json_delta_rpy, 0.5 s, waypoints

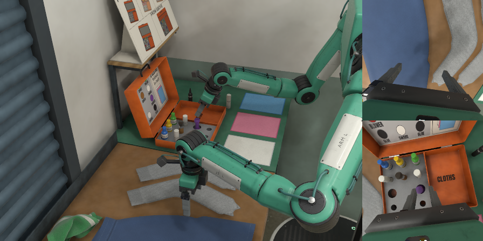R 649 -87 106, 42 -1 -91, 0 -100 1, 33. L 522 419 115, 0 0 -100, 0 -100 0, 110. Base. Camera 251 1264 999, 28 -78 -55, -95 -32 -3

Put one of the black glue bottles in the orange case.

{"right": {"position": {"x": 78.1, "y": -179.2, "z": -0.4}, "rotation": {"roll": 0.0, "pitch": 0.1, "yaw": 0.0}}, "left": {"position": {"x": 0.0, "y": 0.1, "z": -0.1}}, "base": {"forward": 0.1, "left": 0.2, "turn_left": 0.0}}
